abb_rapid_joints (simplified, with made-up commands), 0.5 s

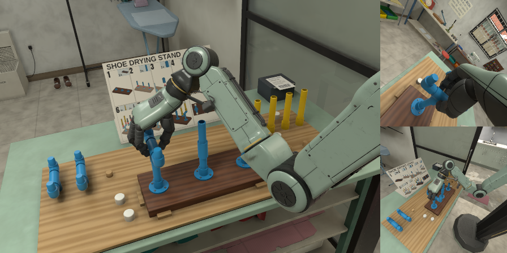R joints -12 20 108 35 -101 -57, 579 228 187, 18 3 -98, 16 98 6, 23, tips 19 34 149, 31 76 150, 8 76 150, -14 52 68. Torso joints 719. Base. Camera -80 436 695, 75 -37 -55, -47 -88 -6
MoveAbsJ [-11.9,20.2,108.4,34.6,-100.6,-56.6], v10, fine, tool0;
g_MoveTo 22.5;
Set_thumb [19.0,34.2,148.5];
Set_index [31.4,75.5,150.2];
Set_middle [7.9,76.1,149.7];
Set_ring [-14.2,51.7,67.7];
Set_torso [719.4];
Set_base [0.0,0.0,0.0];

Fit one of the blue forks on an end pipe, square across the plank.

MoveAbsJ [-11.9,18.1,106.4,34.0,-96.8,-58.8], v60, fine, tool0;
g_MoveTo 7.7;
Set_thumb [23.1,64.5,137.6];
Set_index [28.7,58.9,144.4];
Set_middle [7.0,62.2,143.7];
Set_ring [-14.2,51.8,67.7];
Set_base [0.1,0.0,0.0];
